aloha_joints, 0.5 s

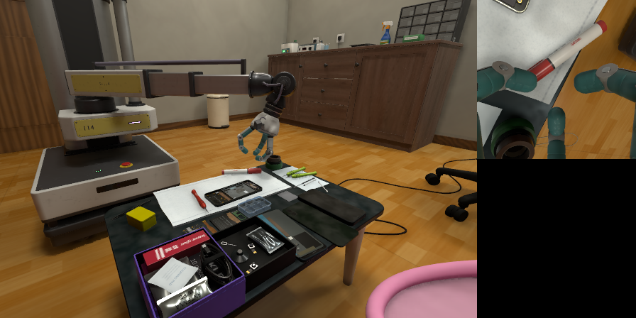R joints -38 147 167 -9 -111 -143, 595 381 336, -20 -34 -92, -98 4 20, 38, tips 0 -28 133, 23 13 133, -23 13 133. Torso joints 83. Camera 1163 -73 599, -77 54 -35, 58 82 0
[-0.663, 0.147, 0.167, -0.152, -1.943, -2.500, 0.27, 0.000, -0.028, 0.133, 0.023, 0.013, 0.133, -0.023, 0.013, 0.133, 0.083]

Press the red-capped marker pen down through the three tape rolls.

[-0.658, 0.146, 0.167, -0.161, -1.953, -2.506, 0.25, 0.000, -0.026, 0.133, 0.022, 0.013, 0.133, -0.022, 0.013, 0.133, 0.082]
